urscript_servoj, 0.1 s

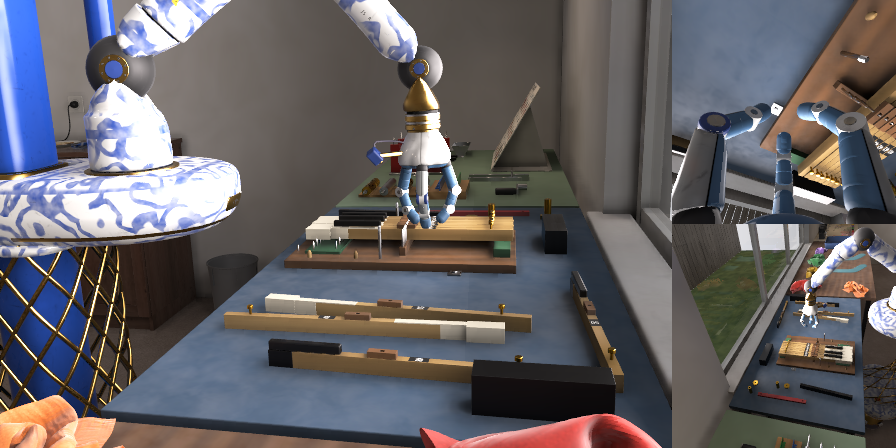R joints -18 47 -9 95 9 38 -85, 559 92 870, 3 -1 -100, 2 100 -1, 34, tips 0 -25 147, 22 12 146, -21 12 146. Torso joints 584. Base. Camera 684 -1070 1137, -23 94 -23, 97 23 -5
servoj([-0.3114, 0.8187, -0.1650, 1.6504, 0.1639, 0.6585, -1.4829])
rq_move(195)
set_thumb([0.000, -0.025, 0.147])
set_index([0.022, 0.012, 0.146])
set_middle([-0.021, 0.012, 0.146])
set_torso([0.584])
set_base([0.000, 0.000, 0.0000])

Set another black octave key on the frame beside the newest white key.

servoj([-0.1649, 0.8130, -0.1468, 1.6599, 0.1495, 0.6586, -1.5977])
rq_move(194)
set_middle([-0.021, 0.013, 0.146])
set_base([0.000, 0.000, -0.0001])
